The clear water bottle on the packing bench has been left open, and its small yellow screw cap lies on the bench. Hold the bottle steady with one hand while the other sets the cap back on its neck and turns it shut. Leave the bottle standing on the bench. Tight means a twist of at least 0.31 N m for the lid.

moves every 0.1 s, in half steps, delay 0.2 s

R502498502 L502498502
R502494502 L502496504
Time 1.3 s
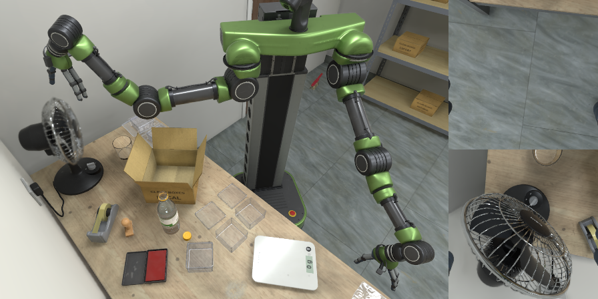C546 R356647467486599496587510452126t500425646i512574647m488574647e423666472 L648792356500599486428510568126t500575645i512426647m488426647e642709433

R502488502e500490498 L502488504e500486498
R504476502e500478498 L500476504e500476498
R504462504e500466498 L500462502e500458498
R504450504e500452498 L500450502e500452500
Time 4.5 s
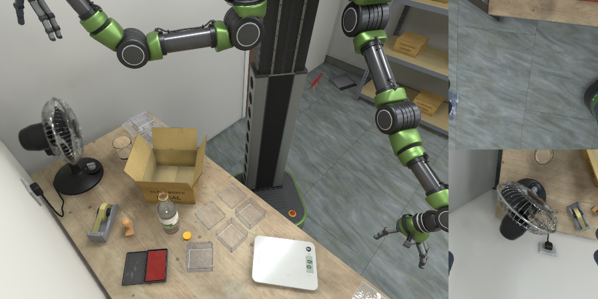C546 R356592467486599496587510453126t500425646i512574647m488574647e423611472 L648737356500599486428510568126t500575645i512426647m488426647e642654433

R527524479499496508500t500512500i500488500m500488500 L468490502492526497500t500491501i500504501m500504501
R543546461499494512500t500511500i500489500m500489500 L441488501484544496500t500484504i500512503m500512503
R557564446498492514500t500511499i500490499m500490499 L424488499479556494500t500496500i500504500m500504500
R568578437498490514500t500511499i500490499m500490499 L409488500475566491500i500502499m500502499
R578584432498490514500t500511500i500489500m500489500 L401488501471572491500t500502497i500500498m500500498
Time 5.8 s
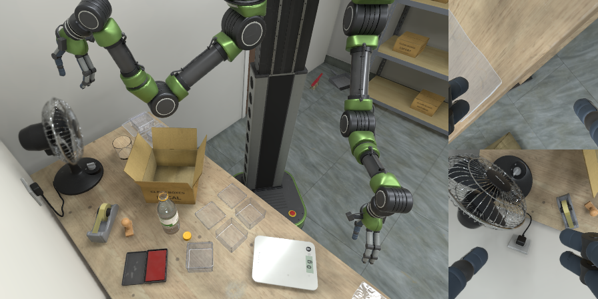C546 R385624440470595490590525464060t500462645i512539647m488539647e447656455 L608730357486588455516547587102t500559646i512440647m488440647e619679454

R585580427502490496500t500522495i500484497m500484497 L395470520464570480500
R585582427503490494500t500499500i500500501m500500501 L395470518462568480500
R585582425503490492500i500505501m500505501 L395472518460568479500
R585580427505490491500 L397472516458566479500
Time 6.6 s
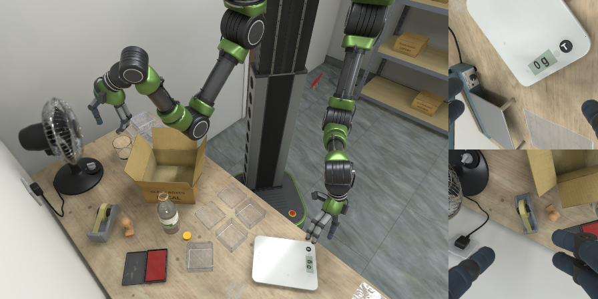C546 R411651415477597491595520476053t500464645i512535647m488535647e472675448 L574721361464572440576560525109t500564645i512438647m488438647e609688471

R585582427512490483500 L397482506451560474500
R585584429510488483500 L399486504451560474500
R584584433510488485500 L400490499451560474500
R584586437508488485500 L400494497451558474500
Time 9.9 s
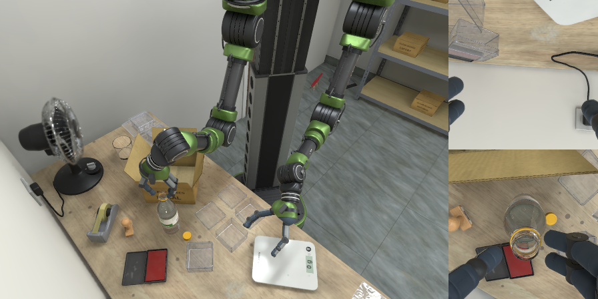C546 R445695387500600500600500498036t500473646i512526647m488526647e494686452 L527718358431547445562500422109t500564645i512438647m488438647e601689476

Rt500505500i500495500m500495500
Rt500505500i500495500m500495500
Rt500505500i500495500m500495500
Rt500505500i500498500m500499500
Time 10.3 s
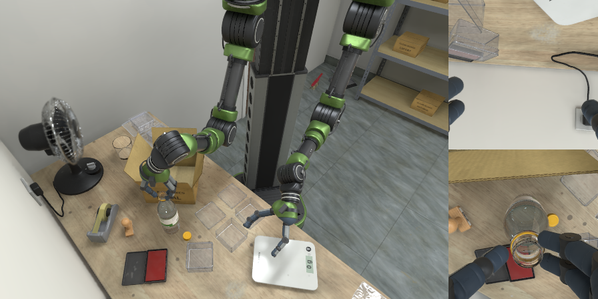C546 R445697387500600500600500498024t500479646i512520647m488520647e494686453 L527718358431547445562500422109t500564645i512438647m488438647e601689476

Rt500504498i500497499m500497499
Rt500511495i500491497m500491497
Rt500518491i500485494m500484494
Rt500518492i500484494m500484494
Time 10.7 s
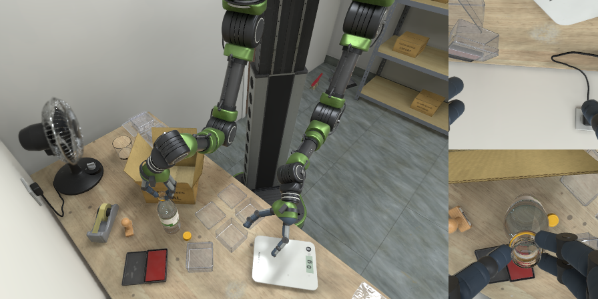C546 R445697387500600500600500498020t500482645i512519647m488519647e494686453 L527718358431547445562500422109t500564645i512438647m488438647e601689476

Rt500518492i500484494m500484494
hold
hold
R502480502
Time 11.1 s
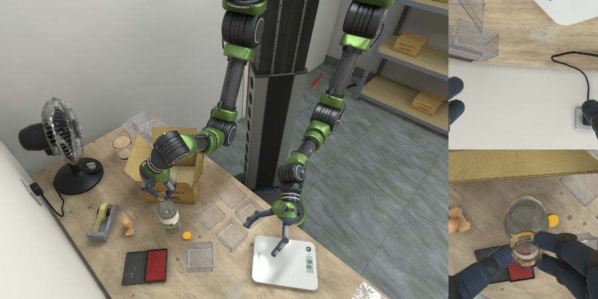C546 R445697387500600500600500498017t500484644i512518646m488518646e494686453 L527718358431547445562500422109t500564645i512438647m488438647e601689476

R502464502
R504440496
R512424487
R522412468498498500500
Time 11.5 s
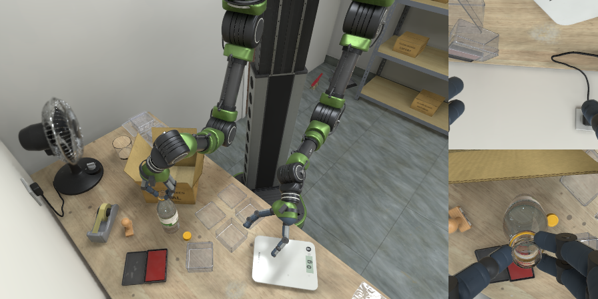C546 R444695387500600500600500498017t500484644i512518646m488518646e494686451 L527718358431547445562500422109t500564645i512438647m488438647e601689476

R532416449498494500500
R542430428500492498500
R550450415500490498500
R557470408500488496500
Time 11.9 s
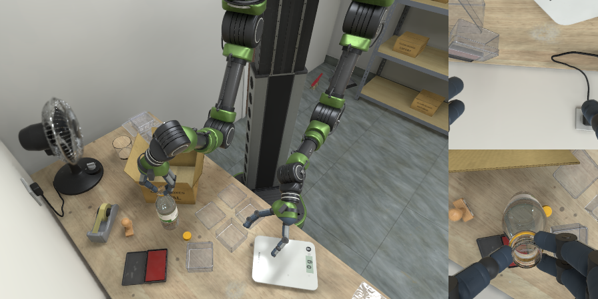C546 R447683381500600500600500499017t500484644i512518646m488518646e493679442 L527718358431547445562500422109t500564645i512438647m488438647e601689476

R561482404498486496500
R567490409498484496500
R574492414498482498500
R585494425498482500500
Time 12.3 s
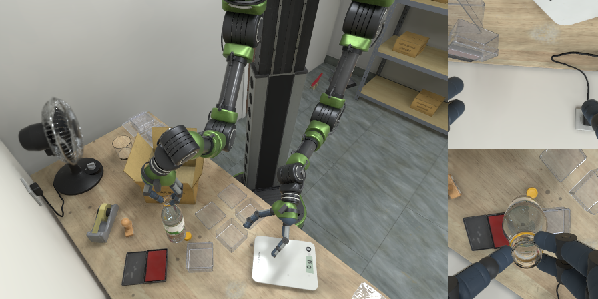C546 R456678366502600500600498506017t500484644i512518646m488518646e495673432 L527718358431547445562500422109t500564645i512438647m488438647e601689476

R594494434498482500500
R605494448498482500500
R609494460500482500500
R614496473500482500500
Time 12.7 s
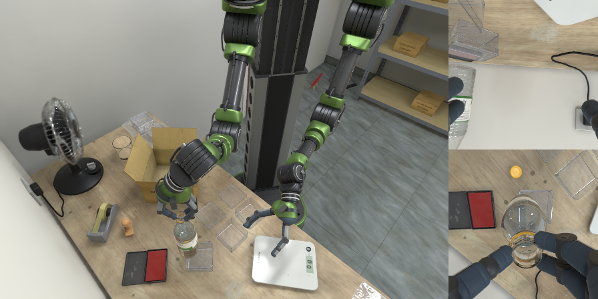C546 R469678353503600500599497516017t500484644i512518646m488518646e502669427 L527718358431547445562500422109t500564645i512438647m488438647e601689476

R617498483500484500500
R616506491498486500500
R611516495498488500500
R597532497500490498500
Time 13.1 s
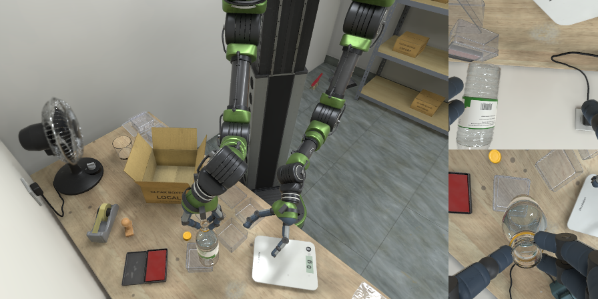C546 R487679348502600501597498525017t500484644i512518646m488518646e510669426 L527718358431547445562500422109t500564645i512438647m488438647e601689476

R581546497500492498500
R559556499
R538560500500496500500t500517493i500483494m500484494
R522556501
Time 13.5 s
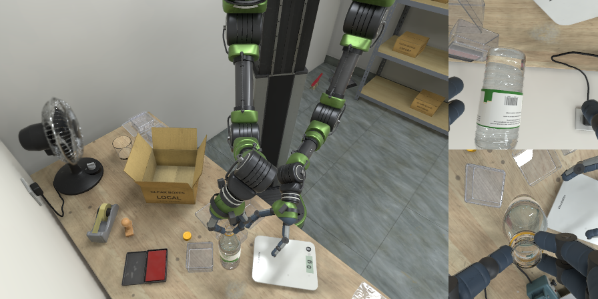C546 R503685347503600501595497531017t500484644i512518646m488518646e517671428 L527718358431547445562500422109t500564645i512438647m488438647e601689476

R512548503
R508538503
R506528505
R504514502
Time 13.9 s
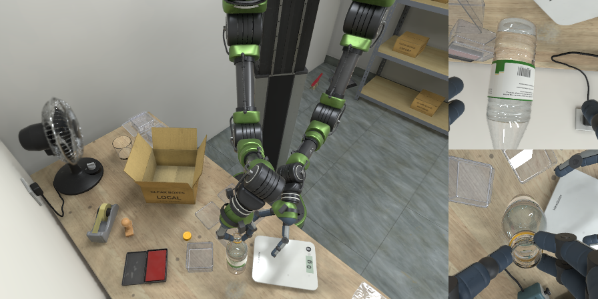C546 R506693347503600501595497532017t500484644i512518646m488518646e518674431 L527718358431547445562500422109t500564645i512438647m488438647e601689476

hold
hold
hold
hold
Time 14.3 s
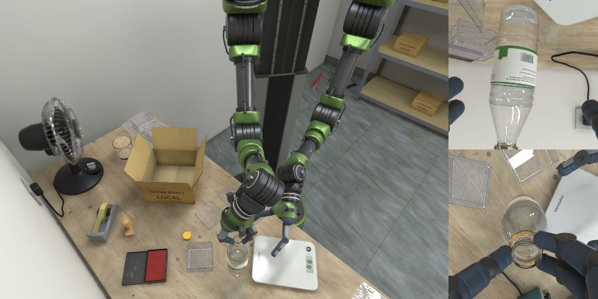C546 R506697347503600501595497532017t500484644i512518647m488518646e518675432 L527718358431547445562500422109t500564645i512438647m488438647e601689476

L484500498t500495500i500504500m500504500
R502498504 L469502492
L447506486t500495500i500504500m500504500
L438510481t500495500i500504500m500504500
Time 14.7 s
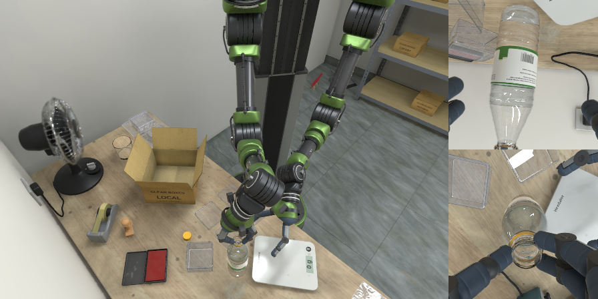C546 R506697347503600501595497532017t500484644i512518646m488518646e518675432 L526718358431547445562500422105t500561645i512440647m488440647e600688475

L435518474t500495500i500504500m500504500
L439524471t500495500i500504500m500504500
L449526468t500495500i500504500m500504500
L457524471t500495500i500504500m500504500
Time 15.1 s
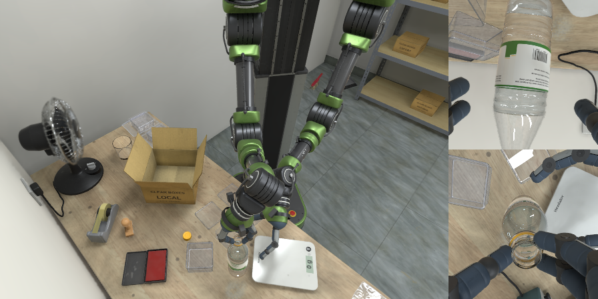C546 R506697347503600501595497532017t500484644i512518646m488518646e518675432 L518720355431547445562500422095t500556645i512444647m488444647e595684470

L469520476t500495500i500504500m500504500
L478514483t500495500i500504500m500504500
Lt500495500i500504500m500504500
Lt500495500i500505500m500505500
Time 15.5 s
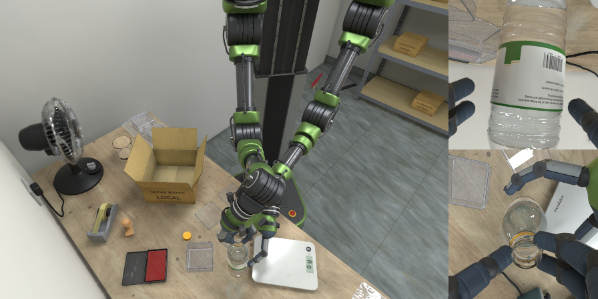C546 R506697347503600501595497532017t500484644i512518646m488518646e518675432 L509724349431547445562500422084t500549645i512449647m488449647e586674460

L500498502t500495500i500505500m500505500
Lt500495500i500505500m500505500
Lt500500501i500505500m500505500
Lt500501500i500505500m500505500
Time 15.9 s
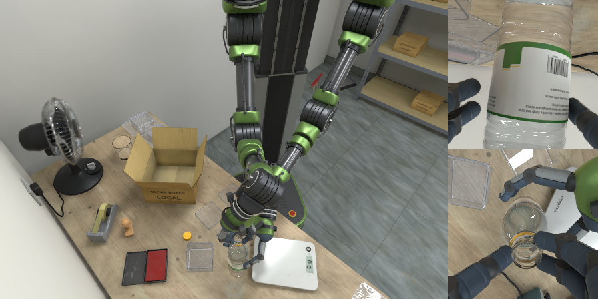C546 R506697347503600501595497532017t500484644i512518646m488518646e518675432 L508725348431547445562500422074t500545645i512454647m488453647e585673459

Li500505500m500505500
Li500505500m500505500
Li500505500m500505500
Li500505500m500505500
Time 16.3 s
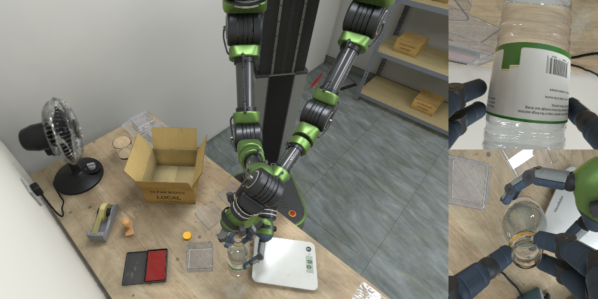C546 R506697347503600501595497532017t500484644i512518646m488518646e518675432 L508725348431547445562500422068t500545645i512460647m488460647e585672459

Rt500516494i500483493m500484494 Li500505500m500505500
Li500501500m500505500
Lm500505500
Lt500497500i500502500m500501500
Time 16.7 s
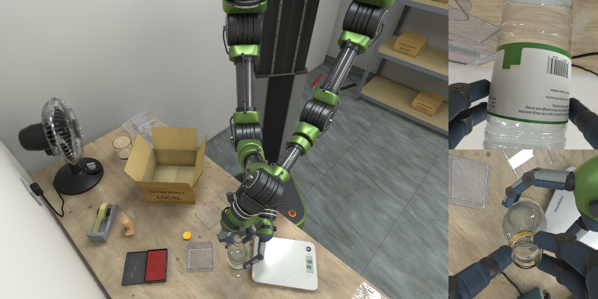C546 R506697347503600501595497532017t500484645i512518646m488518646e518675432 L508725348431547445562500422064t500545645i512464647m488465647e585672459

Lt500489500i500508499m500506499
Lt500482498i500513497m500512497
Lt500480497i500515497m500515497
hold
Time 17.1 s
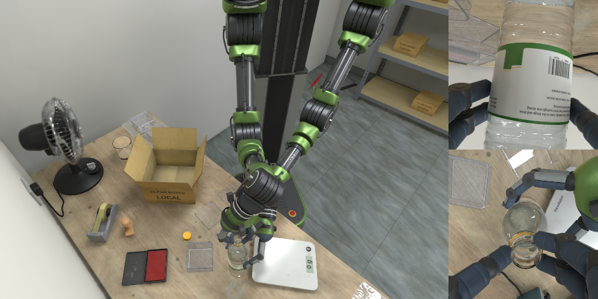C546 R506697347503600501595497532017t500483645i512517646m488517646e518675432 L508725348431547445562500422062t500544645i512465647m488466647e585672459

L503494506t500480497i500516497m500516497
Li500516497
L503494506
hold
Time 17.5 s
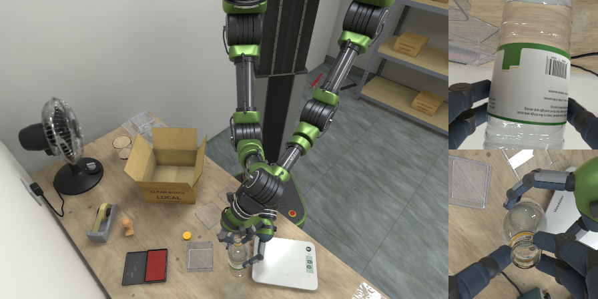C546 R506697347503600501595497532017t500483645i512517646m488517646e518675432 L508725348431547445562500422058t500542645i512466647m488468647e585673459

hold
hold
R502494502
hold
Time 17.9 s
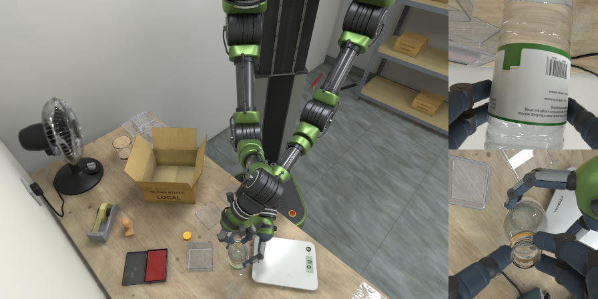C546 R506697347503600501595497532017t500483645i512517646m488517646e518675432 L508725348431547445562500422057t500542645i512466647m488468647e585673459

hold
hold
hold
hold
